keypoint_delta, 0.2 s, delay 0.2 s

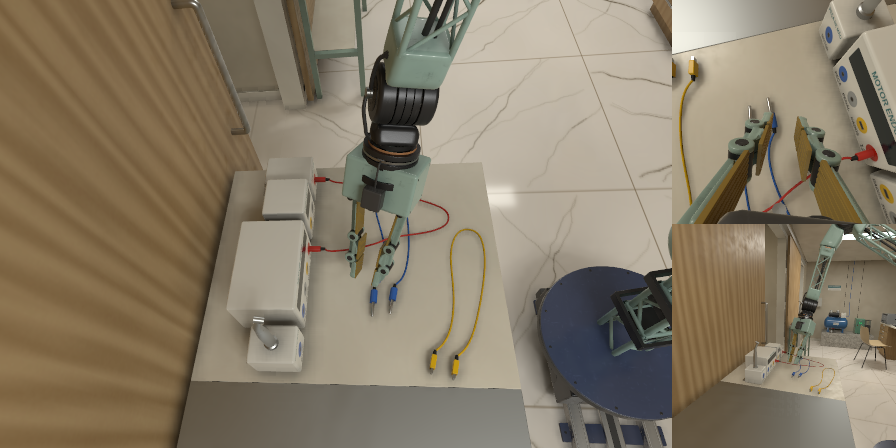R -20 730 341, -20 90 -38, -89 -1 45, 32. Base. Camera 818, -10 85 52, 99 11 0

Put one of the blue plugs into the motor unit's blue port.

R494518497535498503526500475
